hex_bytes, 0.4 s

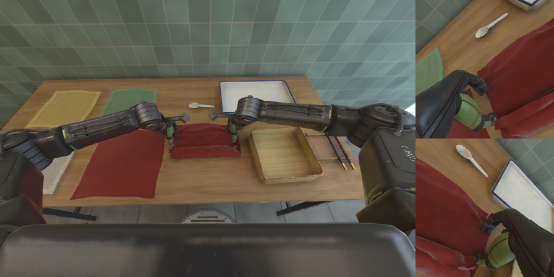R 108 545 369, 4 98 -21, -1 22 98, 45, tips 15 17 124, 23 76 126, 7 77 125, -10 40 66, -21 39 60. L -150 550 352, 5 97 -22, 1 -22 -97, 45, tips 15 -17 124, 24 -77 126, 6 -77 125, -10 -40 66, -21 -39 60. Base. Head 0 57. Camera 584, 0 84 54, 100 0 0

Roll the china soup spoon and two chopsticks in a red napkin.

8008CA7856AB82980187B8008008008008008008008008008008008008008008008036F776B94E803811880800800800800800800800800800800800800800800800800800800800800
